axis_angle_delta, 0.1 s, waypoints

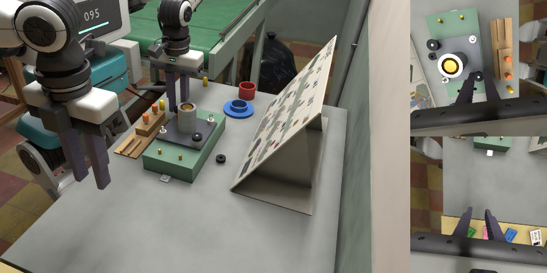R 469 -321 188, 0 0 -100, 99 17 0, 35. L 370 54 92, 0 -1 -100, -98 -19 0, 24. Base. Camera 836 -554 577, -42 68 -61, 84 54 2

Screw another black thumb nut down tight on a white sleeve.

right position: 0.0 0.0 0.0; rotation: 0.99 0.12 -0.04 0.4
left position: 0.0 0.1 0.1; rotation: 0.00 0.00 -1.00 45.9; gripper: 0.0
base: 0.0 0.0 0.0
